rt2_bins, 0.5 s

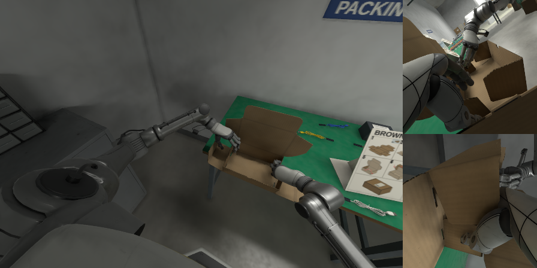R 642 -121 853, 84 8 -54, -8 100 3, 0, tips 17 40 134, 25 53 135, 7 53 135, -11 51 132. L 623 132 879, 0 -36 -93, 1 93 -36, 58, tips 13 -14 134, 25 -88 135, 6 -88 135, -11 -89 132. Base. Head 27 45. Camera 126 37 1471, 63 32 -70, 45 -89 0

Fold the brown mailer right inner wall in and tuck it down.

0 128 128 128 128 128 128 255 128 128 128 128 128 128 128 128 128 128 129 128 132 124 123 143 100 135 145 129 122 128 128 135 128 128 135 128 128 135 128 128 128 128 128 128
